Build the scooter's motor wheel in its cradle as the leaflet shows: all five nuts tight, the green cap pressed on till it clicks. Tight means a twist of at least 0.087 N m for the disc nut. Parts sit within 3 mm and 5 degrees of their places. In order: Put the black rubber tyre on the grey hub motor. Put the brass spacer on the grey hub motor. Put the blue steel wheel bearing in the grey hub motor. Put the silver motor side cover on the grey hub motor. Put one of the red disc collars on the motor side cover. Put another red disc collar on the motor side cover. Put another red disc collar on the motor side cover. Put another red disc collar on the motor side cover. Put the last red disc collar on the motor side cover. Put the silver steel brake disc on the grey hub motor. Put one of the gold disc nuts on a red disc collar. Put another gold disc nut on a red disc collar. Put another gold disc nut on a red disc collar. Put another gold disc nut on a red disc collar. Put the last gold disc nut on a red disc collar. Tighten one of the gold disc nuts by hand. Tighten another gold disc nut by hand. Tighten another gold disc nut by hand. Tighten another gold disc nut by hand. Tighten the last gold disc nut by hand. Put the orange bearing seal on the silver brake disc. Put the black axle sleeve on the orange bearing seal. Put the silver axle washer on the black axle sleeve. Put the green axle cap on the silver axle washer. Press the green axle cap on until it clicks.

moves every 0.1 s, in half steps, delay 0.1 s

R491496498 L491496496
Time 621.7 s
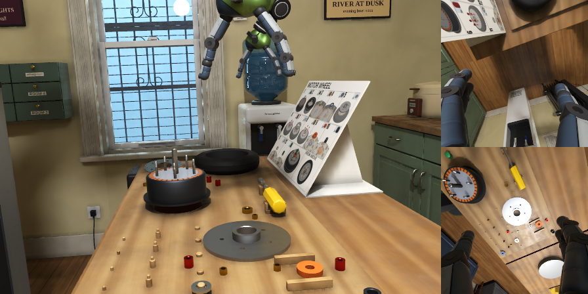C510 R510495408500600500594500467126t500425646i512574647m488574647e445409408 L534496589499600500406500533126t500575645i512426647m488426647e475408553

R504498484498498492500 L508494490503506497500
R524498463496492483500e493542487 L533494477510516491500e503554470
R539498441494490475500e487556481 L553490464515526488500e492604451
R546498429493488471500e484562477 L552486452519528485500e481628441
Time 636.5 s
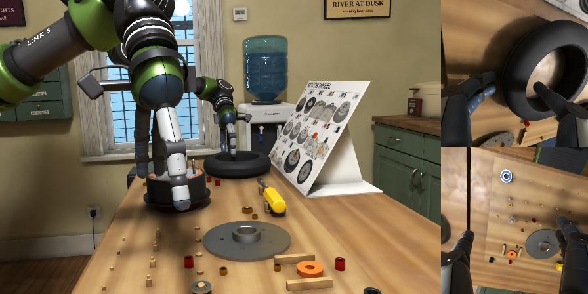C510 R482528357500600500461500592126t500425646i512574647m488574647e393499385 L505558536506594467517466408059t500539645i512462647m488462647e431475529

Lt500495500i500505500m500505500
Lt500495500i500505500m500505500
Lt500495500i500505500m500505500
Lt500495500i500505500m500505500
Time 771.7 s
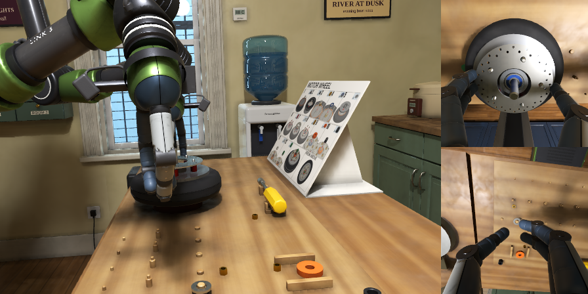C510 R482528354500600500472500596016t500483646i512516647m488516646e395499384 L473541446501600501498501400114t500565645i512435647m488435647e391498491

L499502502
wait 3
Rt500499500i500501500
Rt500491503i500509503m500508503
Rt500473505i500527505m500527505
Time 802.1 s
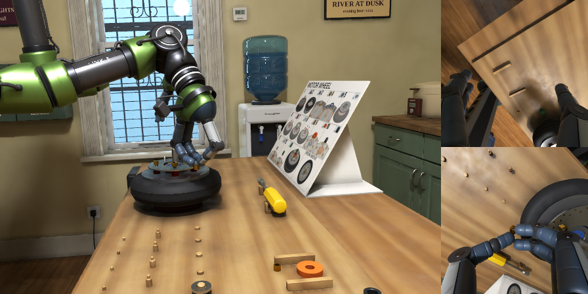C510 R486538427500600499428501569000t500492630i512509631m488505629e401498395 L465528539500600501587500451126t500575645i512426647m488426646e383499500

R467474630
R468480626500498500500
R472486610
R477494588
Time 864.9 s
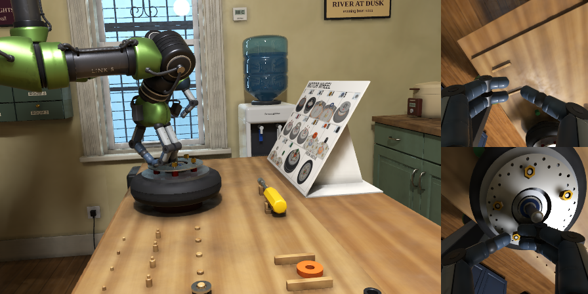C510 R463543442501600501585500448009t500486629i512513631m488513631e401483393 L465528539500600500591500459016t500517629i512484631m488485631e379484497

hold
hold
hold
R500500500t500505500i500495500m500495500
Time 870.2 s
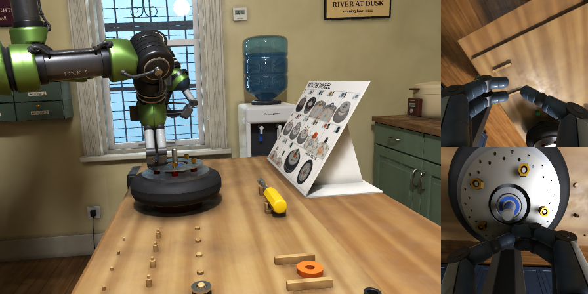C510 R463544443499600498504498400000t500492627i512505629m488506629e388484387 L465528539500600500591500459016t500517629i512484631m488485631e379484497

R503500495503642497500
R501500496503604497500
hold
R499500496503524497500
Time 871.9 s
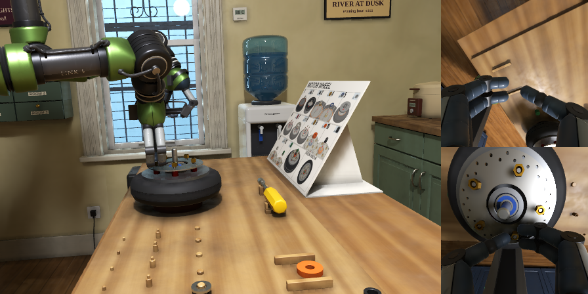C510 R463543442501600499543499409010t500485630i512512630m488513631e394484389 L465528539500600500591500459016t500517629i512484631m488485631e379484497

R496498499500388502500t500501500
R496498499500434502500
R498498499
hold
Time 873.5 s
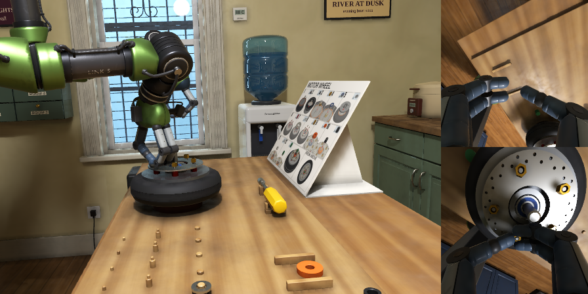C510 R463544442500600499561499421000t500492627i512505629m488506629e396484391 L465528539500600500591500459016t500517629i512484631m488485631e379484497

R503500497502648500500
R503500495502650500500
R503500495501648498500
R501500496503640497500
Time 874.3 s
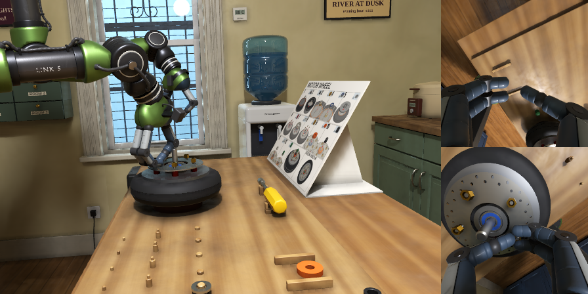C510 R464544443499600500442500418000t500492627i512505629m488505629e381484382 L465528539500600500591500459016t500517629i512484631m488485631e379484497

hold
hold
R497496497t500505498
R497492495500494500500t500501500i500502500m500501500
R495494495498458500500t500496501i500506501m500505501
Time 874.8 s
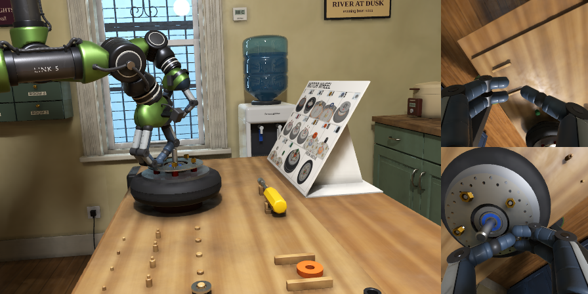C510 R464544443500600500441500419000t500492628i512505629m488505629e381484382 L465528539500600500591500459016t500517629i512484631m488485631e379484497

R495494495498418500500t500494501i500507501m500507501
R495496497500382500500t500495501i500506501m500507501
R496498499502362500500t500497501i500503501m500504501
R496498501504354499500
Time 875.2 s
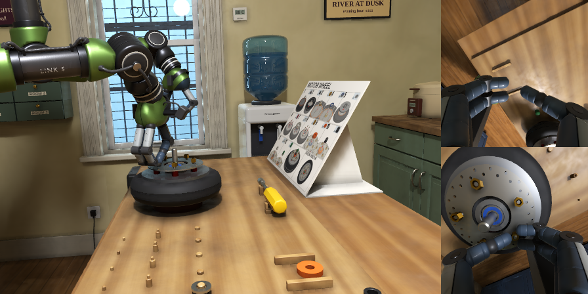C510 R463543442500600498482498402009t500486629i512512630m488512630e385484385 L465528539500600500591500459016t500517629i512484631m488485631e379484497

R496498501502352501500
R496498501502352501500m500499500
R496498499500354502500t500501500
R496498499500388502500
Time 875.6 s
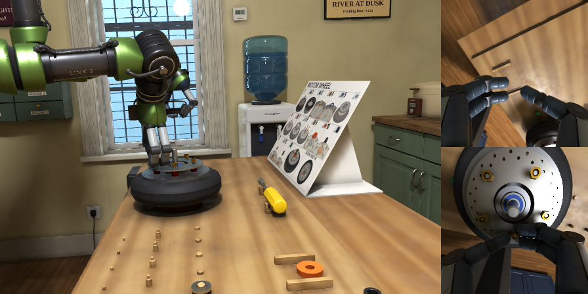C510 R463543442501600500560499420010t500486630i512512631m488513631e397484391 L465528539500600500591500459016t500517629i512484631m488485631e379484497

R496498499499434502500
R498498499499472502500
hold
hold
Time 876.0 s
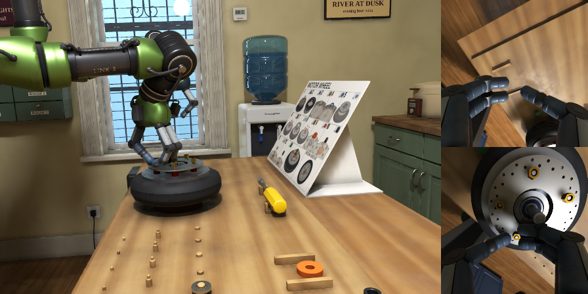C510 R463543442500600500586500449009t500487629i512512631m488512631e401483393 L465528539500600500591500459016t500517629i512484631m488485631e379484497

hold
Rt500505500i500495500m500495500
R498502499
Rt500505500i500495500m500495500
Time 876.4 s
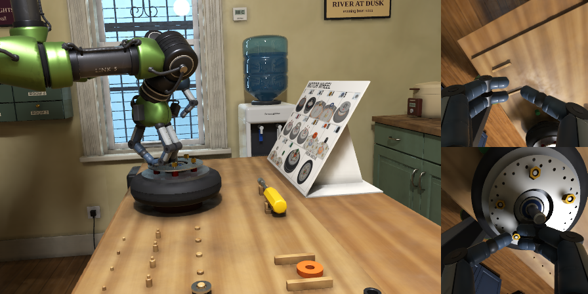C510 R463543442500600500586500450002t500490630i512509631m488509631e401483394 L465528539500600500591500459016t500517629i512484631m488485631e379484497

R498504499t500499500i500495500m500495500
Rt500502499i500499499m500499499
R500504498500508500500t500505497i500498498m500498498
R500504498500546500500t500507496i500497497m500496497
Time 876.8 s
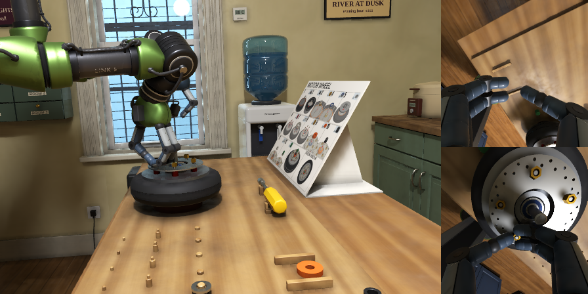C510 R463543442500600500586500449000t500491629i512507630m488507630e401483394 L465528539500600500591500459016t500517629i512484631m488485631e379484497

R502504500500592500500t500507496i500496497m500496497
R504502499500628500500i500496498m500496498
R503502497502644500500
R503502497502648500500
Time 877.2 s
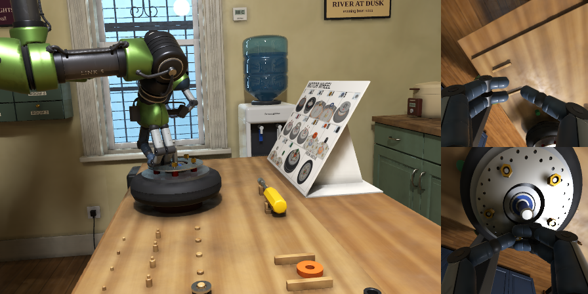C510 R463544443500600499534499406000t500493628i512505629m488504629e393484389 L465528539500600500591500459016t500517629i512484631m488485631e379484497

R503502495501650498500
R503502495501648498500
R502500493501642498500
R500500494503604497500
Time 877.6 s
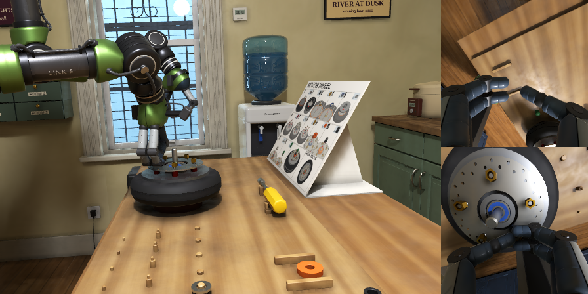C510 R464544443499600498464498407000t500493627i512505629m488504628e383484384 L465528539500600500591500459016t500517629i512484631m488485631e379484497

hold
R499500494503524497500
hold
hold
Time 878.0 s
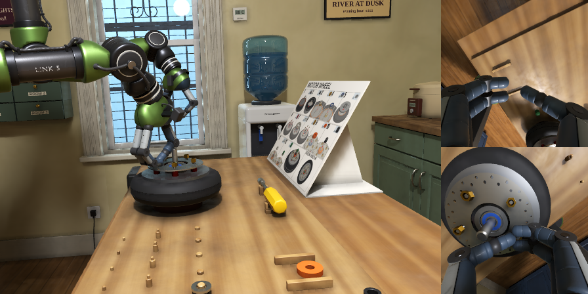C510 R464544443500600500441500419000t500493628i512505629m488504628e381484382 L465528539500600500591500459016t500517629i512484631m488485631e379484497

hold
R497498495i500499499
R497494495500494500500t500500499i500502500m500503500
R494494493500458500500t500496501i500506501m500507501
R495496495500416500500t500494502i500507502m500508502
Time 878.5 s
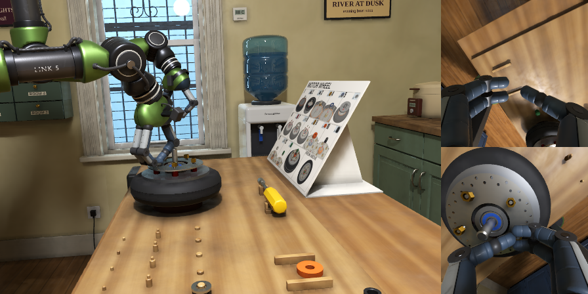C510 R464543443500600500443500418000t500492628i512506629m488505628e381484382 L465528539500600500591500459016t500517629i512484631m488485631e379484497

R495498495500380500500t500495502i500507502m500509503
R498498499502362500500t500496501i500504501m500505502
R498498500502354500500i500501500
R496498501502352501500m500499500
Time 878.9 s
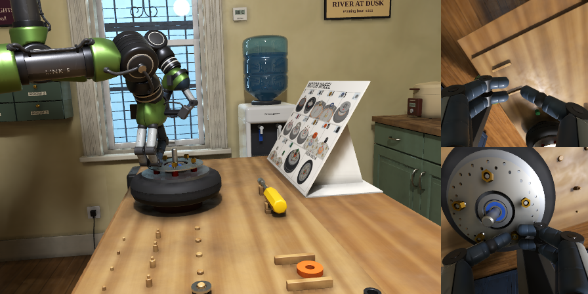C510 R463543442500600499503499400010t500486630i512513631m488513631e388484387 L465528538500600500591500459016t500517629i512484631m488485631e379484497

R496498501500352502500m500499500
R496498499500354502500
R496498499500388502500
R496498499500434502500
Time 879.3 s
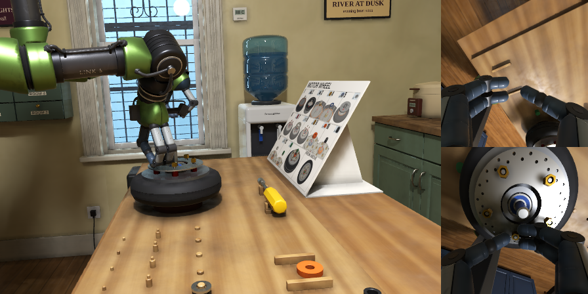C510 R463543442501600500575499434010t500485630i512513630m488512631e399483392 L465528539500600500591500459016t500517629i512484631m488485631e379484497

Rt500501500
R497498497
hold
hold
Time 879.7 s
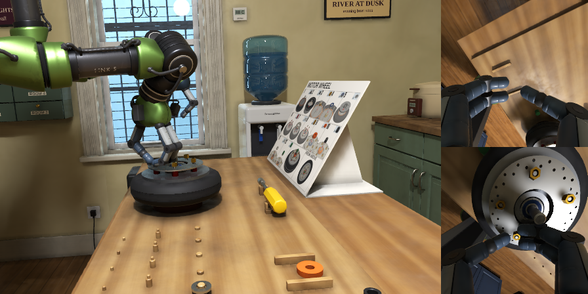C510 R463543442500600500586500450009t500486630i512513630m488512631e401483393 L465528539500600500591500459016t500517629i512484631m488485631e379484497

R500500498t500505500i500495500m500495500
R500502498
Rt500505500i500495500m500495500
R498502499t500500499i500495500m500495500
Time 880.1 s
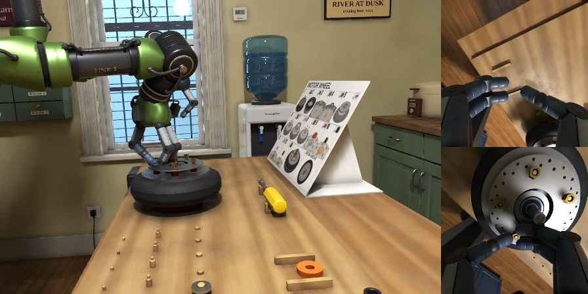C510 R463543442500600500586500449001t500490630i512509631m488508631e401483393 L465528539500600500591500459016t500517629i512484631m488485631e379484497

R498504499t500502499i500499499m500499499
R500506498500508500500t500505497i500498498m500498498
R500504498500546500500t500507496i500496497m500497497
R502504500500590500500t500507496
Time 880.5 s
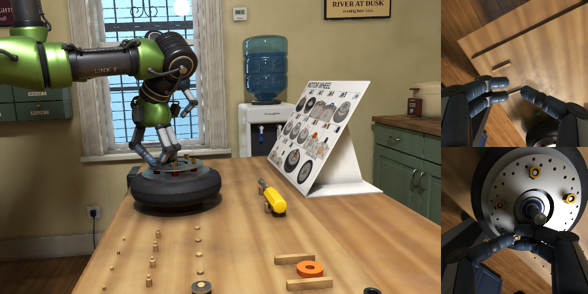C510 R463544442500600500583500444000t500491628i512507630m488505630e401483393 L465528539500600500591500459016t500517629i512484631m488485631e379484497

R502502500500626500500i500495498m500497498
R504502499500644500500
R503500497502650500500i500497498
R503500497502650500500
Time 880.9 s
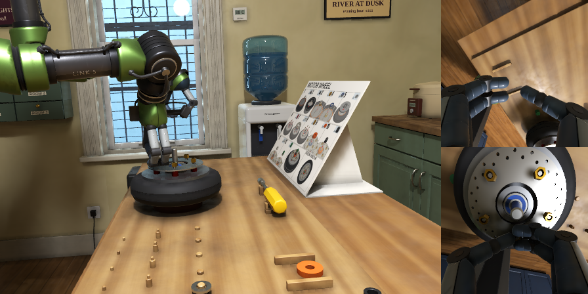C510 R463544443499600499524499403000t500492627i512505629m488505629e391484388 L465528539500600500591500459016t500517629i512484631m488485631e379484497

R503502495501648498500
R503500495501640498500
R501500496503604495500
hold
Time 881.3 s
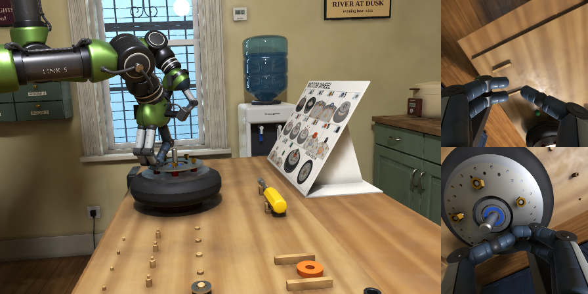C510 R464544443499600499450498413000t500492627i512505629m488505629e382484383 L465528539500600500591500459016t500517629i512484631m488485631e379484497

R499500496503524497500
hold
hold
hold
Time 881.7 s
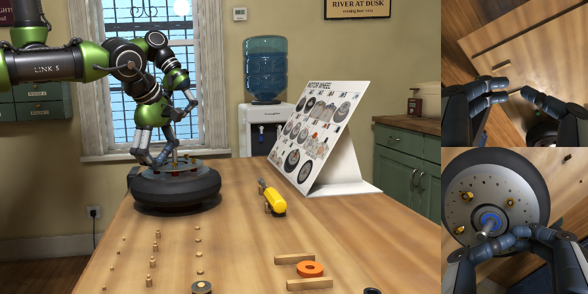C510 R464544443500600500441500419000t500493627i512505629m488505629e381484382 L465528539500600500591500459016t500517629i512484631m488485631e379484497

R499496494i500498499
R497494495500494500500t500501499i500501500m500501500
R497494495500458500500t500496501i500505501m500506501
R495496495500418500500t500494502i500507502m500508502
R495496497500382500500t500495502i500507502m500507502
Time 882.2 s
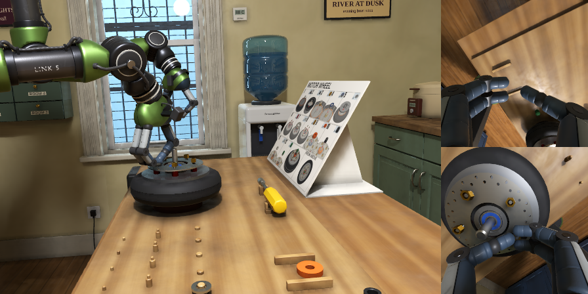C510 R464543442499600499450499413001t500490628i512508629m488508629e382484383 L465528539500600500591500459016t500517629i512484631m488485631e379484497

R496498499502362500500t500496501i500504501
R496498501502354500500i500501500m500501500
R496498501502352501500
R498498500502350501500
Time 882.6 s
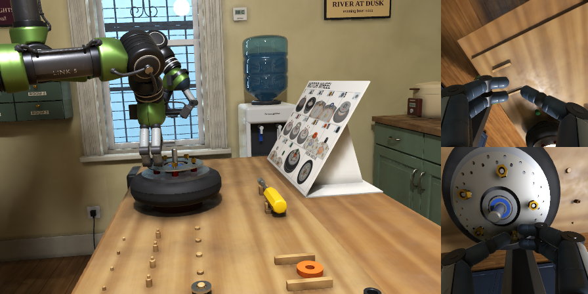C510 R463543442501600499523499403010t500485629i512513631m488513631e391484388 L465528539500600500591500459016t500517629i512484631m488485631e379484497

R498498499500354502500
R496498499500388502500t500501500
R496498499500434502500
hold
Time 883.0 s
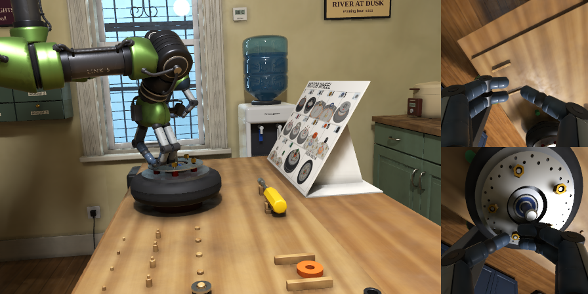C510 R463543442501600500583500444010t500485629i512513631m488512630e400483393 L465528539500600500591500459016t500517629i512484631m488485631e379484497

hold
hold
hold
Rt500505500i500495500m500495500
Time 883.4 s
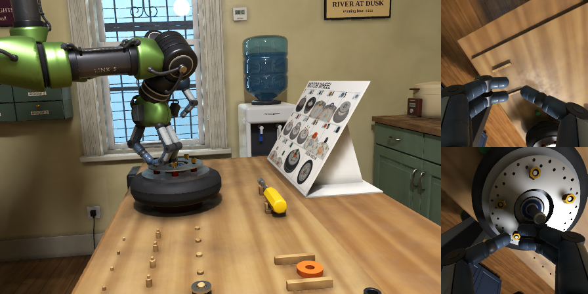C510 R463543442500600500586500450009t500486629i512513631m488512630e401483393 L465528539500600500591500459016t500517629i512484631m488485631e379484497

R500500498
R498502499t500505500i500495500m500495500
R498504499t500499500i500495500m500495500
Rt500502498i500499499m500499499
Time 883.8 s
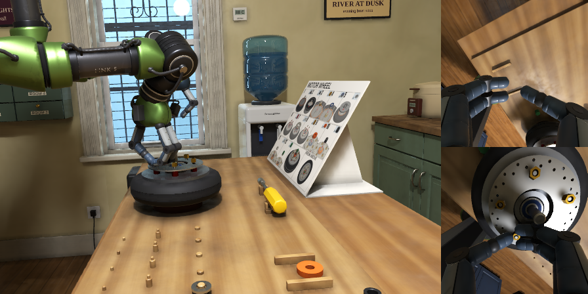C510 R463543442500600500586500449001t500490630i512508631m488508631e401483393 L465528539500600500591500459016t500517629i512484631m488485631e379484497

R500504498500508500500t500504497i500498498m500498498
R500504498500546500500t500507496i500497497m500497497
R500504500500592500500t500507496i500496497
R502502500500626500500m500497498
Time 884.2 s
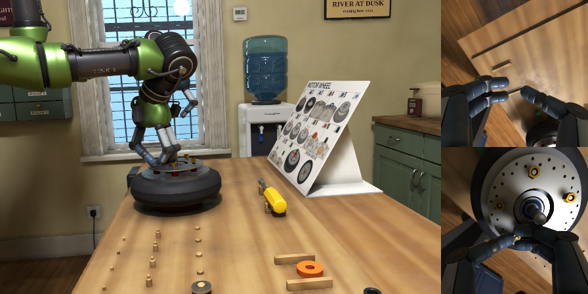C510 R463544442500600500580500440000t500491628i512506629m488506629e399483392 L465528539500600500591500459016t500517629i512484631m488485631e379484497

R503500497500644500500
R503500495502648500500t500505498i500498500
R503500495502650500500
R503500495501648498500
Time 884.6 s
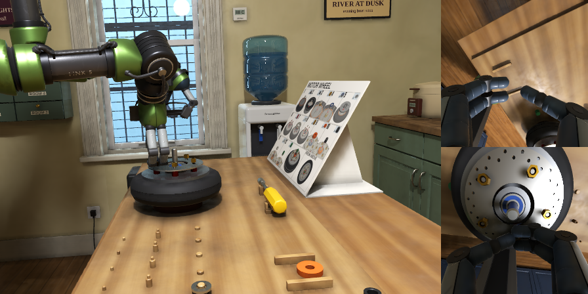C510 R463544443500600499514499401000t500492627i512504628m488505628e388484386 L465528539500600500591500459016t500517629i512484631m488485631e379484497

R502500493501640498500
R501500496503604497500
hold
R497500497503524497500
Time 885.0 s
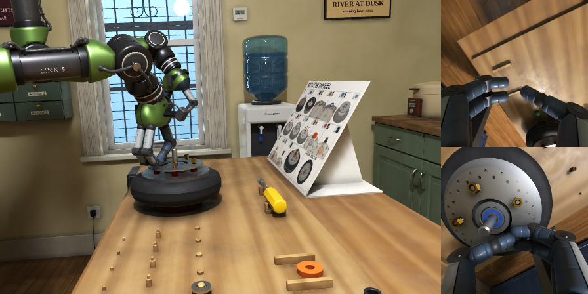C510 R464544443499600499446499416000t500493627i512504628m488505628e381484383 L465528539500600500591500459016t500517629i512484631m488485631e379484497

R497500495
hold
hold
R497498495m500498500
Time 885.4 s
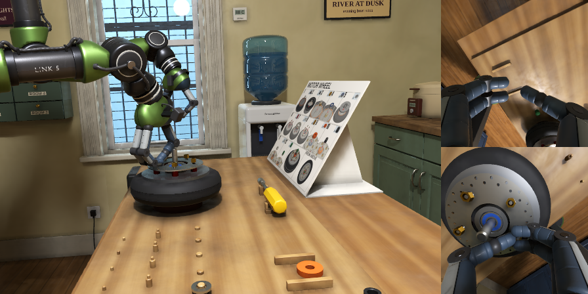C510 R464544443500600500441500419000t500493627i512504629m488505628e381484382 L465528539500600500591500459016t500517629i512484631m488485631e379484497

R497494495500494500500t500501500i500502501m500502501
R495494495500458500500t500496502i500507502m500506502
R495496495500418500500t500494502i500508502m500507502
R495498495500382500500t500494501i500508502m500507502
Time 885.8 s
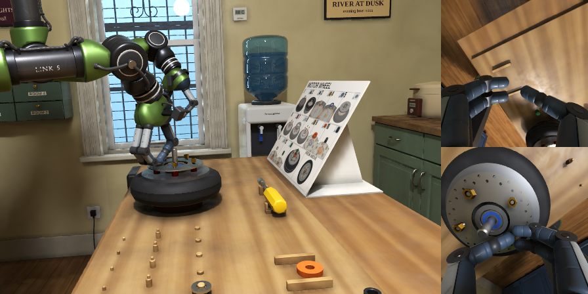C510 R464543442500600499457499410003t500489629i512509630m488509630e382484383 L465528539500600500591500459016t500517629i512484631m488485631e379484497

R496498499502362500500i500505501m500505501
R496498501502354500500t500497500i500502500m500502500
R496498501502352501500
R496498499500350502500t500499500
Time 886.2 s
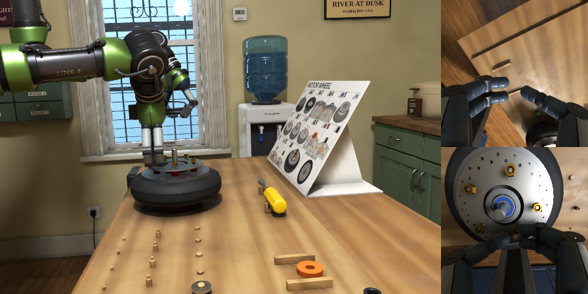C510 R463543442501600499533499406011t500485629i512513631m488513631e391484388 L465528539500600500591500459016t500517629i512484631m488485631e379484497

R496498499500354502500t500501500
R496496499500388502500
R496496499500434502500
Rt500501500
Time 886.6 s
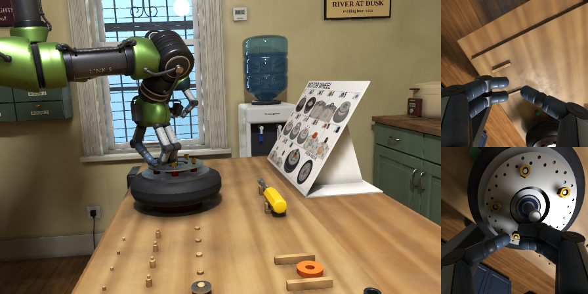C510 R463543442501600500584500446010t500486629i512513631m488513631e400483393 L465528539500600500591500459016t500517629i512484631m488485631e379484497

hold
hold
R500500498
Rt500505500i500495500m500495500
R500502498
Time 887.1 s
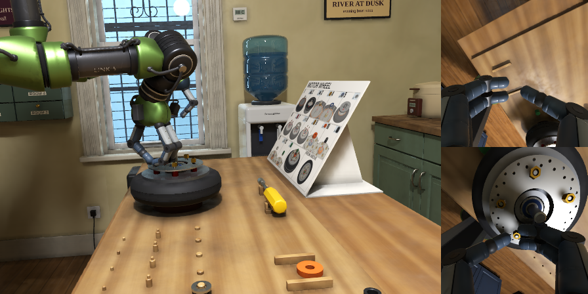C510 R463543442500600500586500450009t500487629i512513631m488513631e401483393 L465528539500600500591500459016t500517629i512484631m488485631e379484497

R500502498t500505500i500495500m500495500
Rt500501500i500495500m500495500
R500504498t500501499i500499499m500500499
Rt500504497i500498498m500499498
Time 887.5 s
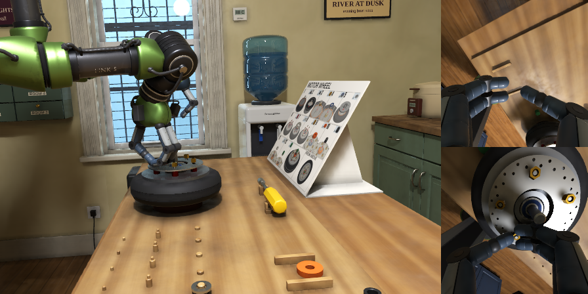C510 R463543442500600500586500449000t500490630i512507631m488507631e401483393 L465528539500600500591500459016t500517629i512484631m488485631e379484497

R500504498500516500500t500506496i500497497m500497497
R500504500500560500500t500507496i500496498m500496498
R502502500500604500500
R502502500500634500500
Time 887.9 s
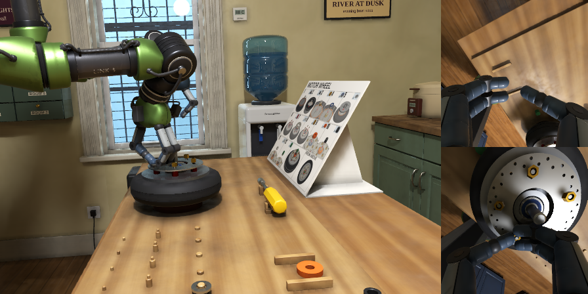C510 R463544442500600500577500436000t500492628i512506629m488506629e398483392 L465528539500600500591500459016t500517629i512484631m488485631e379484497

R503502497502646500500
R503502497502650500500
R503502497502650500500
R503500495501646498500
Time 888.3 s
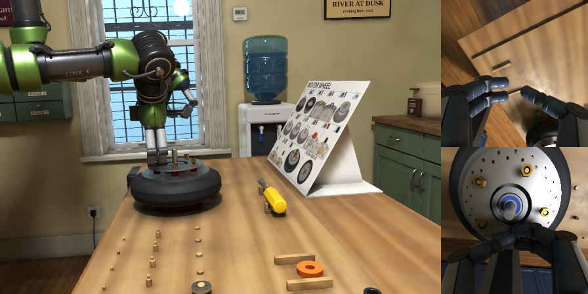C510 R463544443499600499508499400000t500492627i512505629m488505629e387484386 L465528539500600500591500459016t500517629i512484631m488485631e379484497

R503500495503632497500
R501500496503590497500
hold
hold
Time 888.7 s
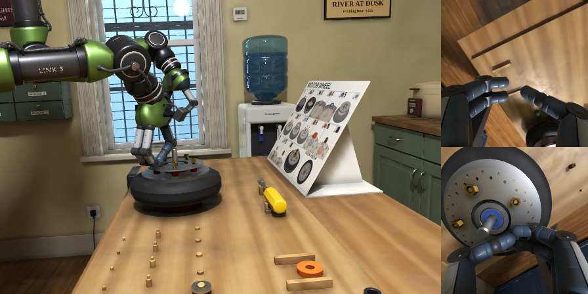C510 R464544443499600500445499417000t500493627i512505629m488505629e381484383 L465528539500600500591500459016t500517629i512484631m488485631e379484497

hold
hold
R499498494i500497499m500497499
R497494495500494498500t500504498i500499499m500499499
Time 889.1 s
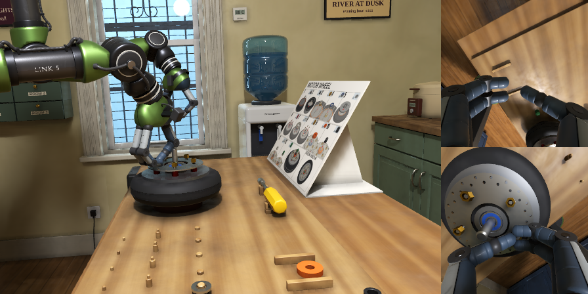C510 R464544443500600500441500419000t500493627i512505629m488505628e381484382 L465528539500600500591500459016t500517629i512484631m488485631e379484497

R497494495500458500500t500499500i500503500m500503501
R495496495500418500500t500494502i500506501m500507502
R495498497500382500500t500493502i500507502m500508503
R496500499502362500500t500494502m500507502
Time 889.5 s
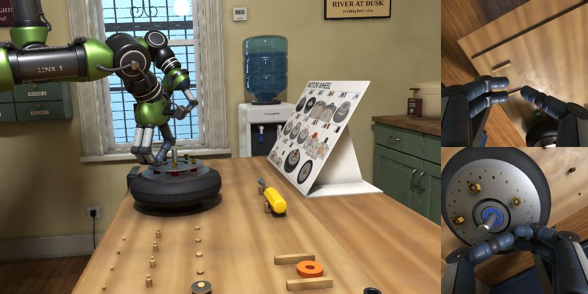C510 R463543442500600499473499404004t500488629i512510630m488510630e383484384 L465528539500600500591500459016t500517629i512484631m488485631e379484497

R496498501502354500500t500496501m500503501
R496498501502352501500
R496498499502350501500t500499501
R496498499500354502500t500501500
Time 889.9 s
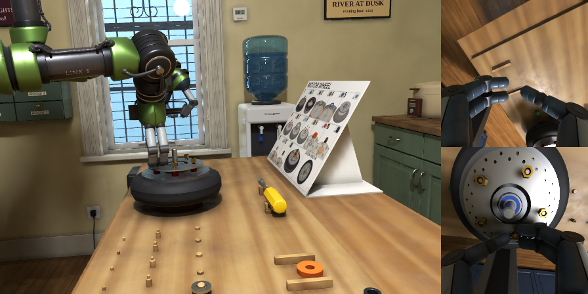C510 R463543442501600499552499414010t500485629i512512631m488513631e394484390 L465528539500600500591500459016t500517629i512484631m488485631e379484497

R496498499501388504500
R496498499499434504500
hold
hold
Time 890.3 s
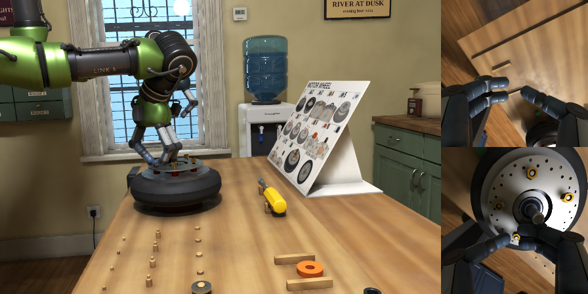C510 R463543442500600500586500449009t500486629i512512631m488513631e401483393 L465528539500600500591500459016t500517629i512484631m488485631e379484497

R498498499500498500500
hold
R500498498
hold
Rt500505500i500495500m500495500
R498500499
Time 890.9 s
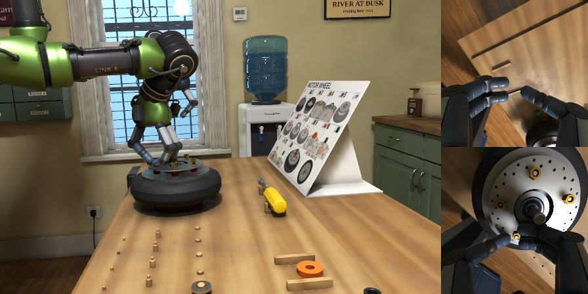C510 R463543442500600500586500450009t500486629i512512631m488512631e401483394 L465528539500600500591500459016t500517629i512484631m488485631e379484497

R498502499t500505500i500495500m500495500
R498504499t500500499i500495500m500495500
Rt500502498i500499499m500499499
R500504498t500505497i500498498m500498498
